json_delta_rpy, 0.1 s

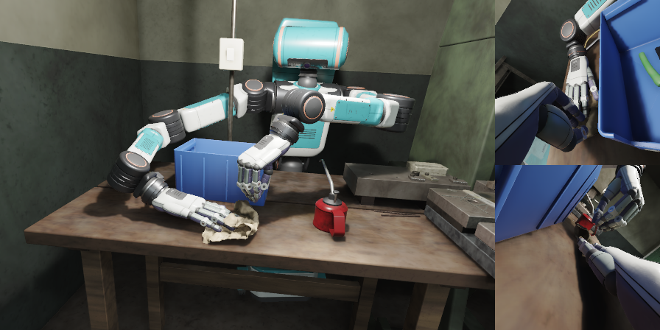R 603 -345 674, 8 33 -94, 24 91 34, 26, tips 56 104 74, 27 140 93, 4 150 97, -18 141 93, -39 120 81. L 597 -229 785, -1 3 -100, -34 94 3, 6, tips 15 -37 122, 21 -58 122, 4 -57 123, -13 -57 120, -28 -59 108. Camera 1205 -301 1036, -95 9 -29, 7 100 5

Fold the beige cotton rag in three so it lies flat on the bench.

{"right": {"grip": 0.12}, "left": {"position": {"x": -4.0, "y": -1.0, "z": -5.5}, "rotation": {"roll": 0.0, "pitch": -0.1, "yaw": -3.5}, "grip": 0.04, "thumb": {"thumb_x": -0.9, "thumb_y": 5.1, "thumb_z": 3.0}, "index": {"index_x": 0.0, "index_y": -8.2, "index_z": 2.0}, "middle": {"middle_x": 0.1, "middle_y": 0.7, "middle_z": 1.0}}}
